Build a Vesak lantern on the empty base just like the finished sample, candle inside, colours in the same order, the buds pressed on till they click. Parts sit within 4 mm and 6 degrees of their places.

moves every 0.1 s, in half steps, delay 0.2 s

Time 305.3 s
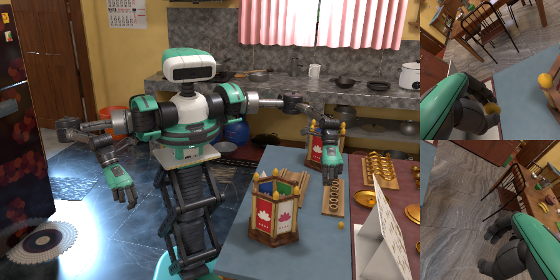C523 R429671521500600500566500425034t515522624i524571625m506571625r490540566l479539560e358637601 L609682576500600499515501599016t515467625i521436627m504436627r490460566l479461559e599639681

L393478512499538504500e500492502
L391476512497538504500e501494496
L391480512497538504500e501496490
L393476510498536502500e502498488
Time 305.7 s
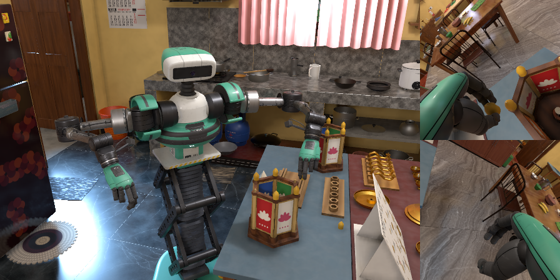C523 R429671521500600500566500425034t515522624i524571625m506571625r490540566l479539560e358636601 L587677578498600498542502591016t515467625i521436627m504436627r490460566l479461559e599637682

L393476510498536502500
L393484512499538504500
L395492511497538504500
L408518509498534502500
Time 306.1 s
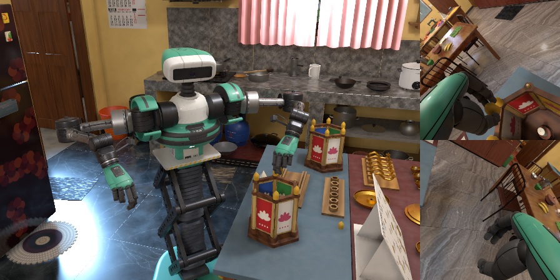C523 R429671521500600500566500425034t515522624i524571625m506571625r490540566l479539560e358637601 L564672580497600498564504576016t515467625i521436627m504436627r490460566l479461559e599637679

L424546509498528502500
L450560507500518502500
L475562502500510502500
L492550501500506502500
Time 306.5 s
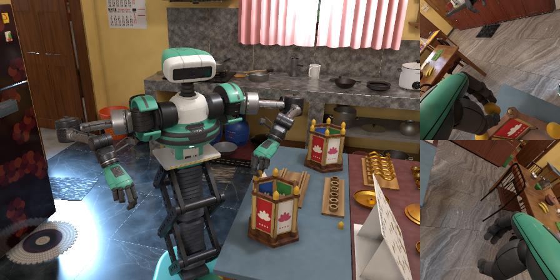C523 R429671521500600500566500425034t515522624i524571625m506571625r490540566l479539560e358637601 L548680581496600497578505562016t515467625i521436627m504436627r490460566l479461559e599641673

L498536502
L500518500
L500506500
hold
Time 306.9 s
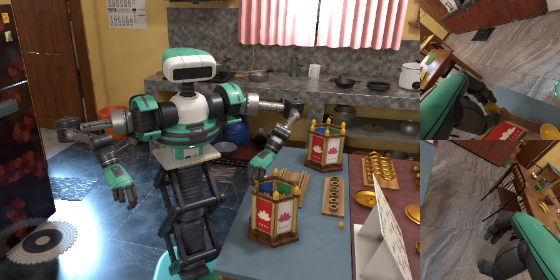C523 R429671521500600500566500425034t515522624i524571625m506571625r490540566l479539560e358637601 L547688581495600497580506560016t515467625i521436627m504436627r490460566l479461559e599643673

hold
L500504498
L501510496
L500514498e500496498
L502516500
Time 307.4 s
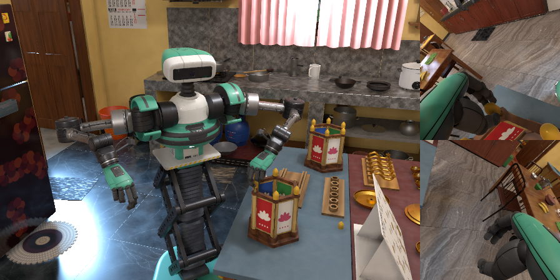C523 R429671521500600500566500425034t515522624i524571625m506571625r490540566l479539560e358637601 L547690581495600497580506560016t515467625i521436627m504436627r490460566l479461559e599644672

L502516500
L500518500
L500512500
hold
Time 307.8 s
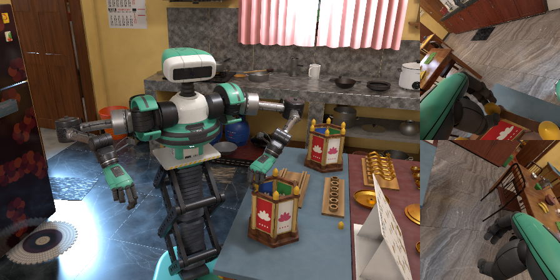C523 R429671521500600500566500425034t515522624i524571625m506571625r490540566l479539560e358637601 L547693581495600497580506560016t515467625i521436627m504436627r490460566l479461559e599644672

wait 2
Lt499499500i500503499m500503499
Lt501500500i500501500m500501500
Lt500501500i500499500m500499500
Lt500500499i500498500m500498500
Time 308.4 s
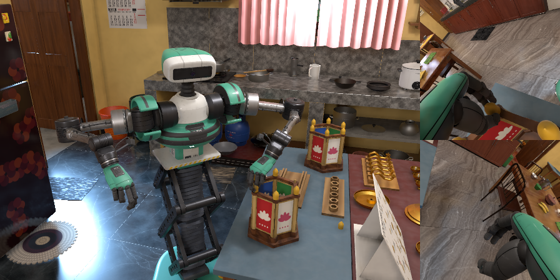C523 R429671521500600500566500425034t515522624i524571625m506572625r490540566l479539560e358637601 L547694581495600497580506560018t515469625i521436627m503436627r490460566l479461559e599644672

Lt500501500i499497500m500497500
Lt500502500i499497500m500497500
Lt500508500i500493499m501494499
Lt500507500i502496499m502496499
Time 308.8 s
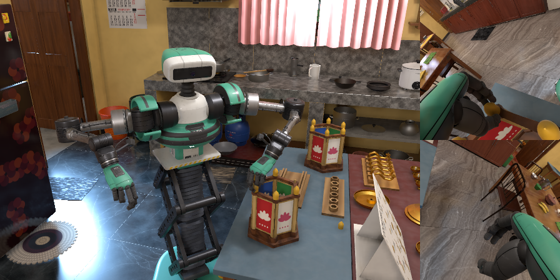C523 R429671521500600500566500425034t515522624i524571625m506571625r490540566l479539560e358637601 L547694581495600497580506560022t515470625i520433627m503433628r490460566l479461559e599644672

Li503498499m502498498
Lm502501499
Li501501499m501501499
L500500500i501501500
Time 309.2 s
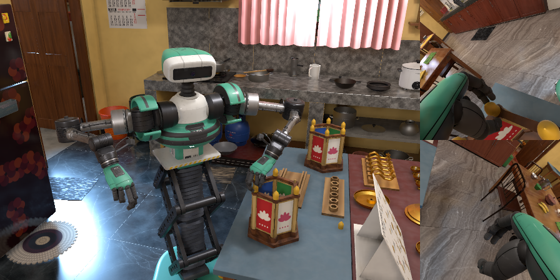C523 R429671521500600500566500425034t515522624i524571625m506571625r490540566l479539560e358637601 L547694581495600497580506560032t515477625i523429625m506430626r490460566l479461559e599644672

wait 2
L500482500t500504500i500496500m500496500
L500462500
L500444500
L504436501
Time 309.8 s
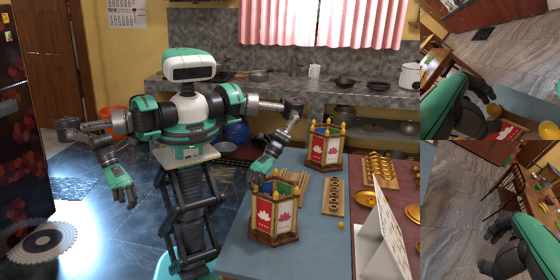C523 R429671521500600500566500425034t515522624i524571625m506572625r490540566l479539560e358637601 L547690581495600497580506560037t515479625i524427626m506427625r490460566l479461559e599643672

L522432503500492500500
L546438505502484500500
L574466507502476500500
L594496508502468500500
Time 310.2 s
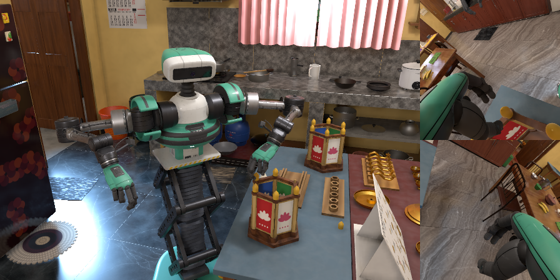C523 R429671521500600500566500425034t515522624i524571625m506571625r490540566l479539560e358637601 L552676581495600497576506564040t515480625i524426626m506426625r490460566l479461559e599639675

L606512510502464500500
L606516510502464500500
L604516509502464498500
L604516509502464498500
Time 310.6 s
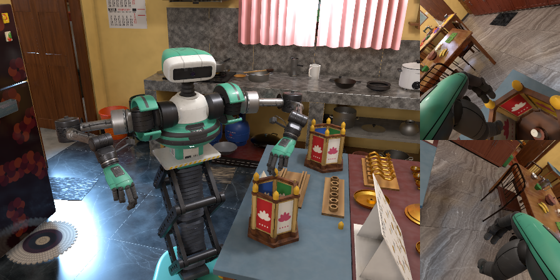C523 R429671521500600500566500425034t515522624i524571625m506571625r490540566l479539560e358637601 L573677584495600497558505581040t515480625i524426626m506426625r490460566l479461559e599638685

L604516509502466498500
L604516509502466498500
L604516509502464498500
L606516510502464498500
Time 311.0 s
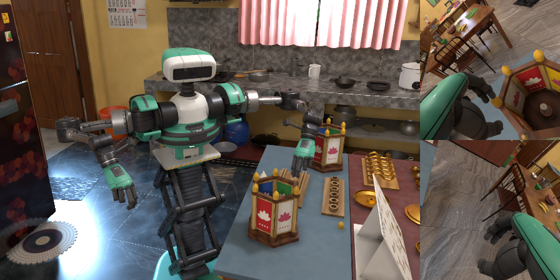C523 R429671521500600500566500425034t515522624i524571625m506571625r490540566l479539560e358637601 L595681586496600498536503593040t515480625i524426626m506426625r490460566l479461559e597638691

L604516509503464496500
L602518509503466496500
L600526509503466496500
L598536507502466498500e504500488
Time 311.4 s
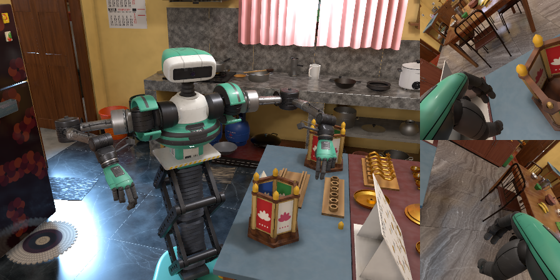C523 R429671521500600500566500425034t515522624i524571625m506571625r490540566l479539560e358637601 L617684589498600499510501599040t515480625i524426626m506426625r490460566l479461559e597638692

L588552507500470498500
L578564506501474496500
L560584505501478496500
L546594503500484498500
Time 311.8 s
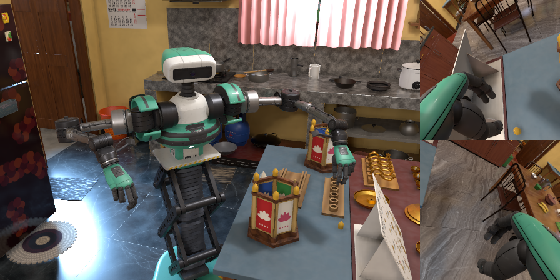C523 R429671521500600500566500425034t515522624i524571625m506571625r490540566l479539560e358637601 L636695591499600500488500599040t515481625i524426626m506426625r490460566l479461559e598639689

L528602502500490498500
L514604500500494498500
L504604501
L498598500
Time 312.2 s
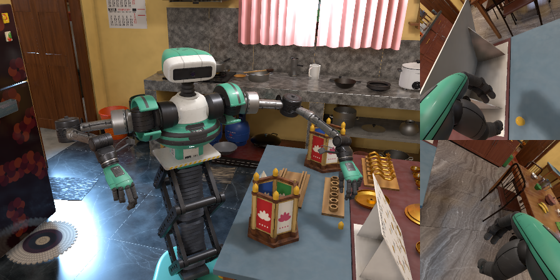C523 R429671521500600500566500425034t515522624i524571625m506571625r490540566l479539560e358637601 L643715592499600500479499598040t515481625i524426626m506426625r490460566l479461559e598645684

L498584500
L498568500
L500550500
L500534500e498510486
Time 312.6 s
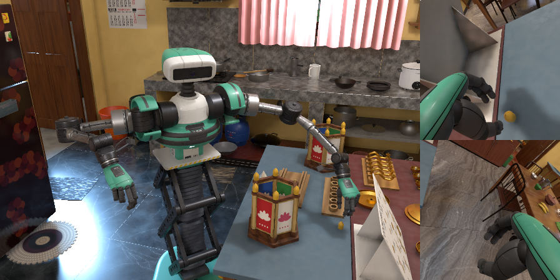C523 R429671521500600500566500425034t515522624i524571625m506571625r490540566l479539560e358637601 L643734592499600500479500598040t515481625i524426626m506426625r490460566l479461559e598652679

L498516500
L500504500
hold
hold
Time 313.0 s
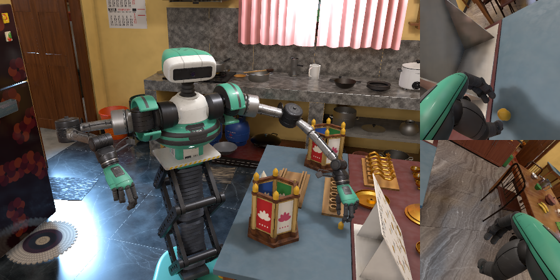C523 R429671521500600500566500425034t515522624i524571625m506572625r490540566l479539560e358637601 L643738592500600500479500598040t515481625i524426626m506426625r490460566l479461559e597653677

L498514500
L498528502
L498538502
L500538502
L500534500
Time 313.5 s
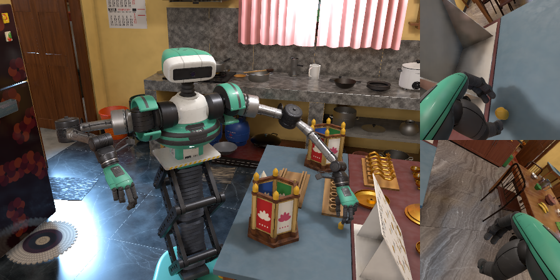C523 R429671521500600500566500425034t515522624i524571625m506571625r490540566l479539560e358637601 L643742592500600500479500598040t515481625i524426626m506426625r490460566l479461559e597656675

L500524500
L500512500
hold
hold
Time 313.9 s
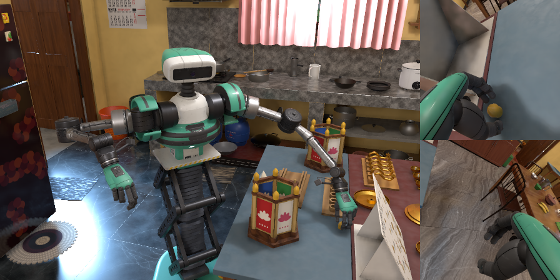C523 R429671521500600500566500425034t515522624i524571625m506571625r490540566l479539560e358637601 L643749592500600500479500598040t515481625i524426626m506426625r490460566l479461559e595659673

hold
Lt501488500i498504501m497504501
hold
Lt501488499m498504501
Li499505500m500505500
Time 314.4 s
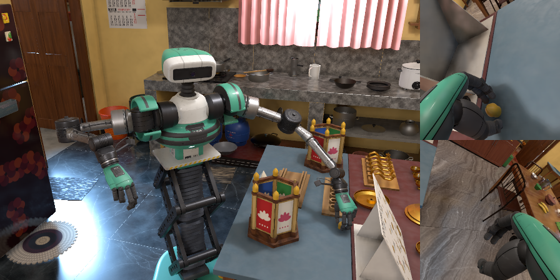C523 R429671521500600500566500425034t515522624i524571625m506571625r490540566l479539560e358637601 L643749592500600500479500598029t516472625i522429626m504429626r490460566l479461559e596659673

Li499506500m500506500
Lt500499500i500506499m500506499
Lt500497500i500507499m500506499
Lt500494499i500508498m501506499
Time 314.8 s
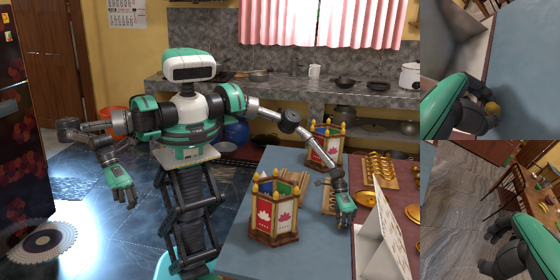C523 R429671521500600500566500425034t515522624i524571625m506571625r490540566l479539560e358637601 L643749592500600500479500598019t516468624i521434627m503434627r490460566l479461559e596659673

Lt500490498
Lt500487497i499507499m501505499
Lt500485496
Lt500484496
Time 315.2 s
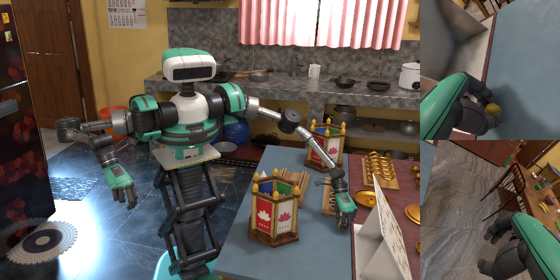C523 R429671521500600500566500425034t515522624i524571625m506571625r490540566l479539560e358637601 L643749592500600500479500598017t516468625i522436626m504436627r490460566l479461559e596659673

L500498500
L500490500
L500480500
L500478500
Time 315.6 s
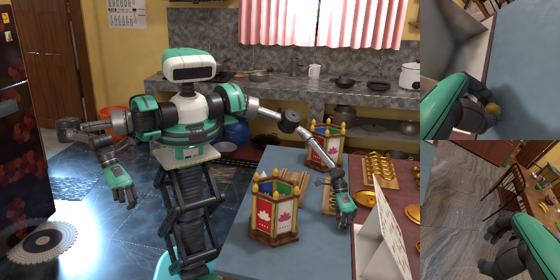C523 R429671521500600500566500425034t515522624i524571625m506572625r490540566l479539560e358637601 L643748592500600500479500598017t516467625i521436627m504435627r490460566l479461559e596659673

L498482500
L500488500
hold
L500500500500500502500
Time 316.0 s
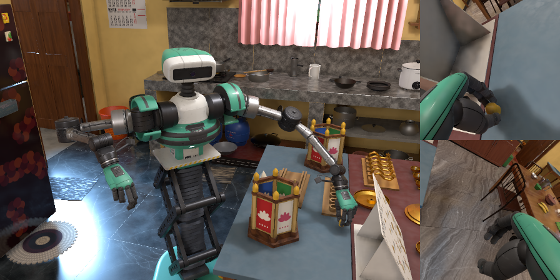C523 R429671521500600500566500425034t515522624i524571625m506571625r490540566l479539560e358637601 L643744592500600500479500598017t516467625i521436627m504435627r490460566l479461559e596657675

hold
hold
L498482500
L496462499
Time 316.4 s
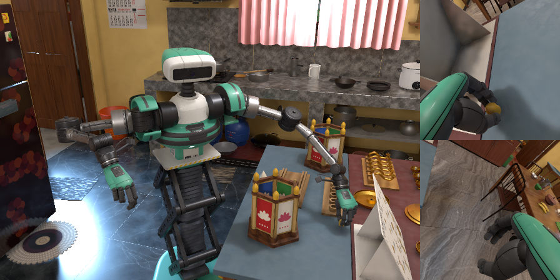C523 R429671521500600500566500425034t515522624i524571625m506571625r490540566l479539560e358637601 L643744592499600500479500598017t516467625i521436627m504435627r490460566l479461559e596657675

L491442503500502498500
L481432503500504500500
L465424505500508500500
L448420506500510500500
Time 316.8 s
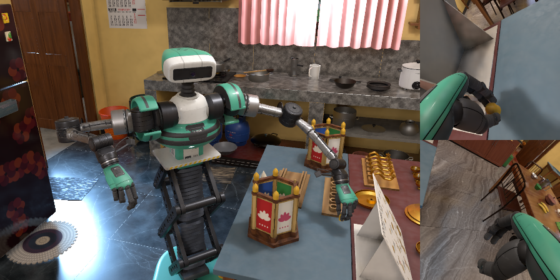C523 R429671521500600500566500425034t515522624i524571625m506571625r490540566l479539560e358637601 L641734592500600500480500598017t516467625i521436627m504435627r490460566l479461559e598651680

L436422509500512500500
L428424511502514500500
L426426511502516502500
L426426509502516502500
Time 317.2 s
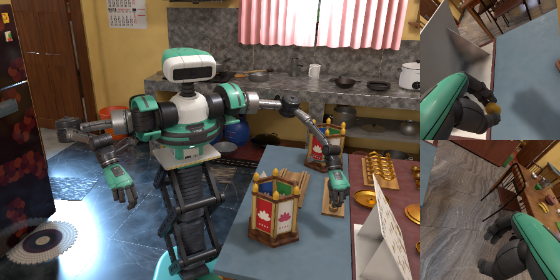C523 R429671521500600500566500425034t515522624i524571625m506571625r490540566l479539560e358637601 L628717594501600500489500599017t516467625i521436627m504435627r490460566l479461559e597643691

L424428511502514502500
L424428511500514500500
L424428511500516500500
L426428509502516502500
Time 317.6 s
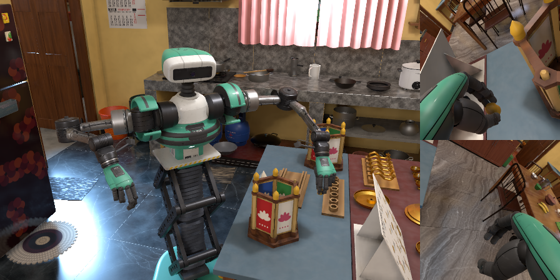C523 R429671521500600500566500425034t515522624i524571625m506571625r490540566l479539560e358637601 L612702596501600500499500600017t516467625i521436627m504435627r490460566l479461559e595637700

L428430508502514502500
L432438508502514502500
L440458507502512502500
L452482507502510502500
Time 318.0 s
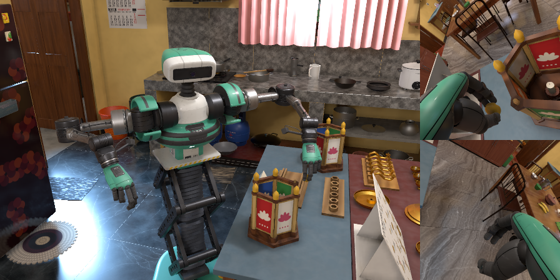C523 R429671521500600500566500425034t515522624i524571625m506571625r490540566l479539560e358637601 L597688597501600501509499600017t516467625i521436627m504435627r490460566l479461559e593634704

L471506504
L488520500500504500500
L498518500
hold
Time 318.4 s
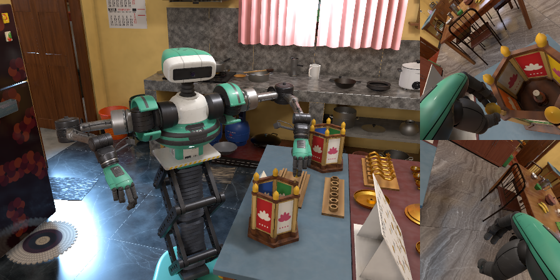C523 R429671521500600500566500425034t515522624i524571625m506571625r490540566l479539560e358637601 L590687598501600501514499599017t516467625i521436627m504435627r490460566l479461559e593634705

hold
hold
L500504500
L500510500
L500514500
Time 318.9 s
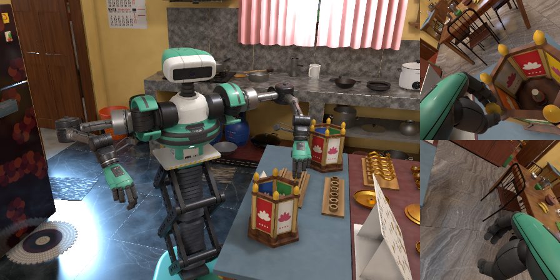C523 R429671521500600500566500425034t515522624i524571625m506571625r490540566l479539560e358637601 L590689598501600501515499599017t516467625i521436627m504435627r490460566l479461559e593634705

L500514500
L500516500500500502500
L500516500499500504500
hold
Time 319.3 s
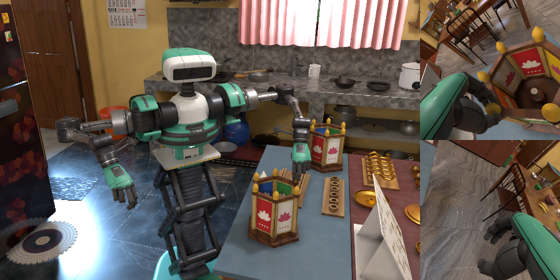C523 R429671521500600500566500425034t515522624i524571625m506571625r490540566l479539560e358637601 L590692598500600501515499599017t516467625i521436627m504435627r490460566l479461559e593635704

hold
L500502500
hold
Lt499499499i499506498m500505498
Lt499500500i500502500m500502500
Lt500499500i500499500m500499500
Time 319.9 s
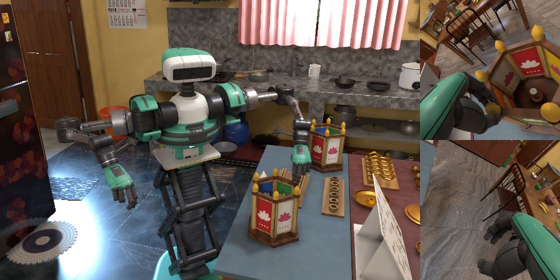C523 R429671521500600500566500425034t515522624i524571625m506571625r490540566l479539560e358637601 L590693598499600501515499599017t516468625i521436627m504435627r490460566l479461559e593635704

Lt501499500i500497501m500497501
Lt501500500i500497500m500497500
L500500500t500502500i500497500m500497500
Lt500506499i500495499m500495499
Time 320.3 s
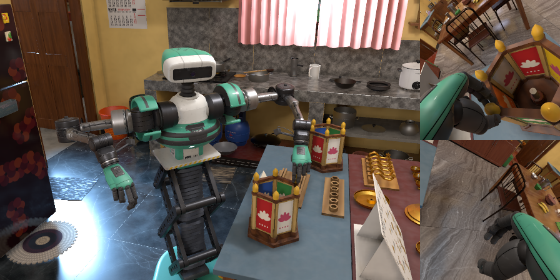C523 R429671521500600500566500425034t515522624i524571625m506571625r490540566l479539560e358637601 L590693598499600501515499599020t516469626i521434627m504433628r490460566l479461559e593635704

Lt500508499i501494499m501494499
Lt500506499i502497499m502498499
Li502500499m502501499
Lt499500500m501502499
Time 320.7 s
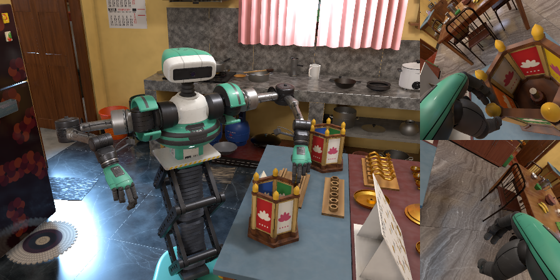C523 R429671521500600500566500425034t515522624i524571625m506571625r490540566l479539560e358637601 L590693598499600501515499599033t516476625i522429626m505428627r490460566l479461559e593635704

hold
hold
L500482500
L500464500
L499452504502502500500
